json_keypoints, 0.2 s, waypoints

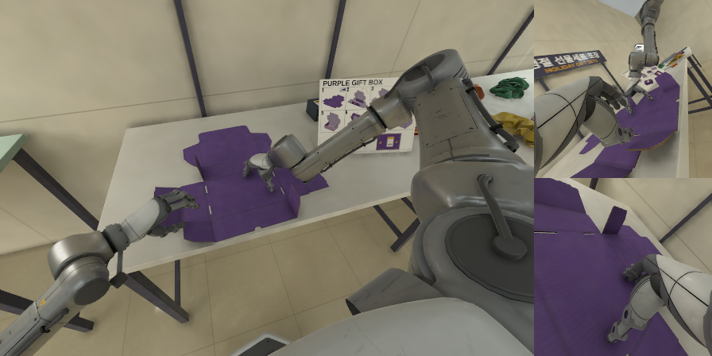R 613 -253 816, 4 0 -100, 94 34 4, 104, tips 8 -13 132, 25 113 135, 7 112 135, -11 113 132. L 517 11 892, 24 -62 -75, -26 70 -66, 51, tips 14 -24 133, 25 -91 135, 7 -91 135, -11 -92 131. Base. Head -27 46. Camera 121 -37 1387, 62 -32 -72, -46 -89 0
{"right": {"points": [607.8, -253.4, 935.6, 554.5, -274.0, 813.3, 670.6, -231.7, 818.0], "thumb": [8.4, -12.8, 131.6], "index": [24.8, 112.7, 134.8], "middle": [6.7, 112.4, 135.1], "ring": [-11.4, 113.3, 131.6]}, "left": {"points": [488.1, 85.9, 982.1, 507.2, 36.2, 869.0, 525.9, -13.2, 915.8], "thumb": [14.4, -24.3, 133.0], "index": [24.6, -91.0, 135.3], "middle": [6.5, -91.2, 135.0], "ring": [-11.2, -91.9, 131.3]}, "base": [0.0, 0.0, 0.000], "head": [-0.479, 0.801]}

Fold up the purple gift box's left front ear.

{"right": {"points": [608.9, -256.1, 919.8, 557.6, -274.1, 798.5, 665.1, -236.1, 801.1], "thumb": [9.6, -6.3, 133.2], "index": [24.7, 112.1, 135.4], "middle": [4.6, 112.6, 136.8], "ring": [-11.4, 113.4, 131.5]}, "left": {"points": [495.4, 107.2, 946.8, 511.1, 60.8, 829.7, 531.5, 2.3, 885.1], "thumb": [12.4, -11.3, 134.0], "index": [24.6, -91.1, 135.3], "middle": [6.5, -91.4, 134.8], "ring": [-11.2, -92.8, 131.3]}, "base": [-0.1, 0.1, 0.000], "head": [-0.477, 0.800]}
